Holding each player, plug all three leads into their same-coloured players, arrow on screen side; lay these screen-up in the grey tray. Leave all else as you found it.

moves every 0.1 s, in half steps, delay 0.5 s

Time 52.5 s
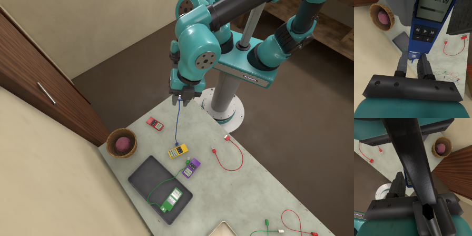C564 R500622347480579443403475499039 L499624325475596488597526500025

hold
hold
L499500503502502499500
L500500496499502498500
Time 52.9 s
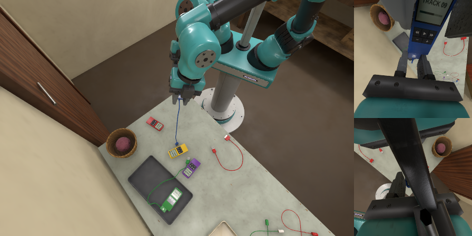C564 R500622347480580443403475500039 L499624326474596488597526501025

L500500493
L500500493497500499500
hold
hold
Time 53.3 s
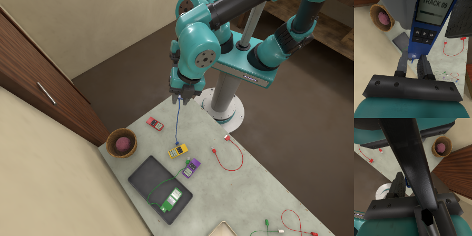C564 R500622347480580443403475500039 L499624326474596488597526501025

hold
hold
hold
L500500500
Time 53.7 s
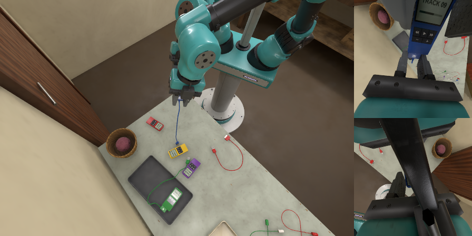C564 R500622346480579442403475499039 L499624325475596487597525500025

L499500503500500500515
hold
hold
hold
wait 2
